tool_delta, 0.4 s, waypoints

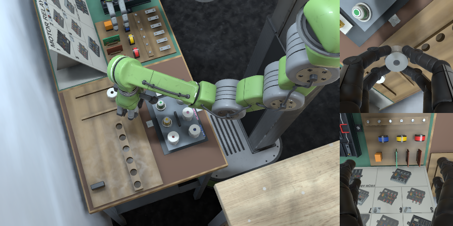R -178 1053 805, 0 100 0, 33 0 -94, 126, tips 18 -74 147, 18 74 147, -18 74 147, -18 -74 147. L -114 1145 479, -1 100 0, -37 0 -93, 16, tips 19 16 146, 18 -16 145, -18 -16 146, -18 17 145. Base. Camera 1261, 1 93 37, 100 -1 0

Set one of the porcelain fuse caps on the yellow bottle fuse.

R500500500500500500500 L537493490500501406484t499489496i500515494m500517493r500485494 B500500500
